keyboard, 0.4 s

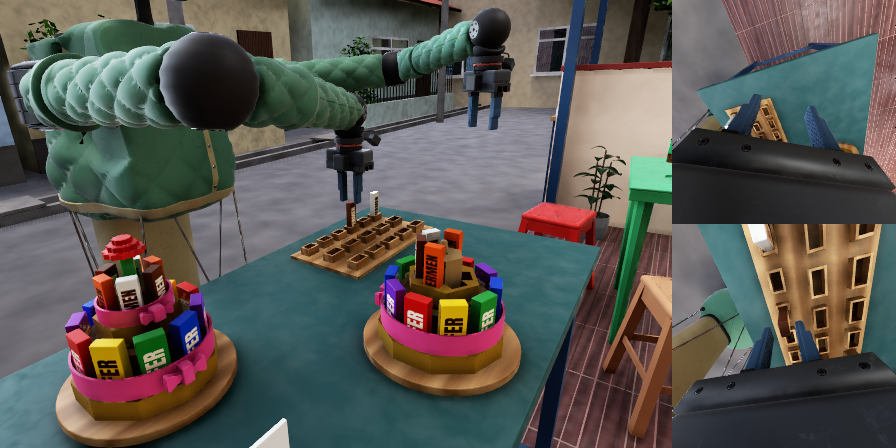R 25 291 996, 0 100 0, 78 0 -62, 32. L 353 125 1027, 0 100 0, 38 0 -93, 62. Base. Camera 391, -1 34 94, 100 4 0

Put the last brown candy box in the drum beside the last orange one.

R> d1 f16
